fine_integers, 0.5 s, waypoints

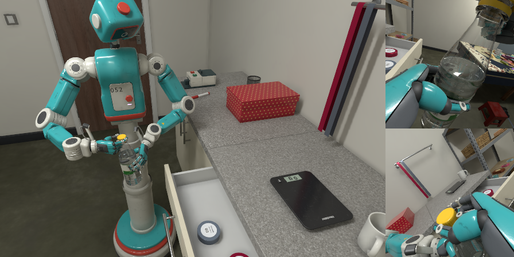R 311 -10 298, -54 84 0, 84 54 0, 15, tips 11 11 81, 10 42 82, 4 32 42, -7 28 38, -14 27 34. L 308 -9 186, 25 -90 -36, -96 -27 0, 49, tips 9 -2 83, 14 -61 84, 3 -60 84, -8 -61 81, -19 -69 67. Camera 1056 36 773, -82 22 -53, 26 97 0
31140,-961,29801,-7818,-14275,-7803,1525,1075,1142,8142,1044,4160,8186,407,3154,4180,-657,2760,3769,-1383,2653,3401,30834,-890,18617,17113,-12870,11728,4874,941,-210,8265,1439,-6143,8403,276,-6005,8375,-844,-6084,8084,-1869,-6946,6684

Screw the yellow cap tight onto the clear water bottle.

31123,-1153,29836,-9852,-13366,-9843,97,1384,4564,6579,1729,1055,6073,410,3034,4288,-664,2774,3754,-1351,2657,3395,30747,-965,18687,19315,-10694,13133,3401,1588,-3918,7457,1317,-4677,8473,322,-4329,8069,-841,-5190,8069,-1857,-6874,6712
